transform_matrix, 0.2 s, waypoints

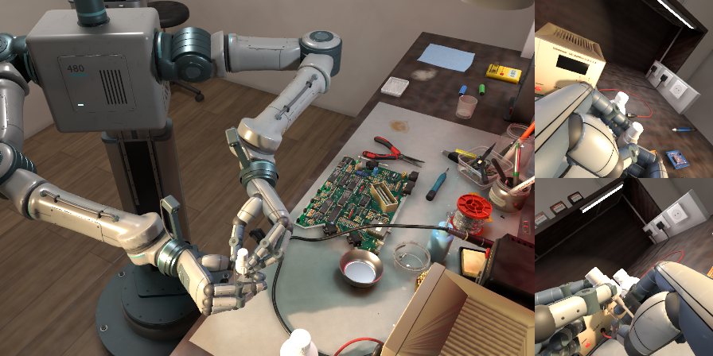R 618 325 106, 4 99 -12, 99 -3 10, 0, tips 16 37 119, 21 57 122, 6 47 119, -8 29 63, -18 31 56. L 606 305 153, 72 -56 -41, -61 -79 1, 15, tips 15 -34 120, 23 -63 123, 7 -65 123, -8 -29 71, -16 -31 62. Camera 1054 306 694, -76 6 -65, 7 100 0
right matrix: -0.101 0.994 0.040 0.618 0.123 -0.027 0.992 0.325 0.987 0.105 -0.120 0.106; gripper: 0.000; thumb: 0.016 0.037 0.119; index: 0.021 0.057 0.122; middle: 0.006 0.047 0.119; ring: -0.008 0.029 0.063; little: -0.018 0.031 0.056
left matrix: 0.329 -0.615 0.717 0.606 -0.247 -0.789 -0.563 0.305 0.911 0.009 -0.411 0.153; gripper: 0.015; thumb: 0.015 -0.034 0.120; index: 0.023 -0.063 0.123; middle: 0.007 -0.065 0.123; ring: -0.008 -0.029 0.071; little: -0.016 -0.031 0.062

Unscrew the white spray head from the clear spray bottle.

right matrix: -0.101 0.994 0.044 0.619 0.124 -0.031 0.992 0.324 0.987 0.105 -0.120 0.106; thumb: 0.019 0.059 0.109; index: 0.020 0.039 0.115; middle: 0.005 0.041 0.116; little: -0.017 0.031 0.057
left matrix: 0.340 -0.559 0.757 0.606 -0.222 -0.829 -0.513 0.304 0.914 0.006 -0.406 0.153; gripper: 0.000; thumb: 0.020 -0.067 0.103; index: 0.021 -0.045 0.117; middle: 0.005 -0.045 0.113; ring: -0.008 -0.028 0.067; little: -0.016 -0.030 0.059
